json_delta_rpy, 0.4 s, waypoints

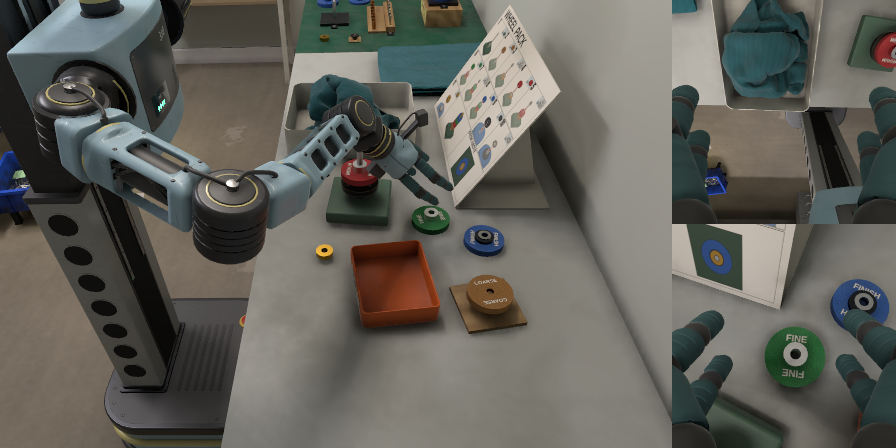R 601 -60 105, 67 23 -71, 33 -95 0, 81, tips 19 -49 131, 19 48 131, -19 48 131, -19 -49 131. L 479 232 397, 0 0 -100, 0 -100 0, 112, tips 19 66 131, 19 -66 131, -19 -66 131, -19 66 131. Base. Camera 456 -877 716, -3 75 -66, 100 1 -3

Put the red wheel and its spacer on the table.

{"right": {"position": {"x": -120.7, "y": 44.6, "z": 107.3}, "rotation": {"roll": 0.2, "pitch": 0.1, "yaw": -19.3}, "grip": 0.74, "thumb": {"thumb_x": 0.0, "thumb_y": -0.6, "thumb_z": -0.1}, "index": {"index_x": 0.0, "index_y": 1.2, "index_z": -0.7}, "middle": {"middle_x": 0.0, "middle_y": 1.2, "middle_z": -0.4}, "ring": {"ring_x": 0.0, "ring_y": -1.3, "ring_z": -0.4}}, "left": {"position": {"x": -0.1, "y": 0.8, "z": -0.1}}, "base": {"forward": -0.1, "left": -0.1, "turn_left": 0.0}}
